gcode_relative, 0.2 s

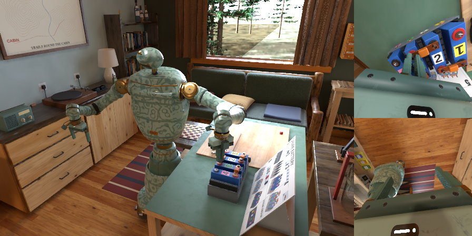R 376 -430 48, -9 -1 -100, 0 -100 1, 110. L 453 502 149, 0 0 -100, -70 71 0, 9. Base. Camera 1414 668 802, -85 -34 -41, -36 93 -2

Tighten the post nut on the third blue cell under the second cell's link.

T2 G91 G1 X0.5 Y0.7 Z-1.0 A0.3 B-0.1 C-23.0 S0.3
